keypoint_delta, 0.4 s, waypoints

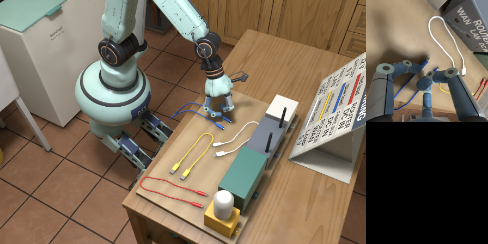R 118 915 809, 25 91 -34, -44 -21 -87, 18, tips 0 -21 133, -9 -5 108, -18 11 133. Base. Camera 1825, -2 76 65, 100 3 0

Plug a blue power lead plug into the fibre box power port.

R500507503502501503496500496t500500500i494497491m500500500
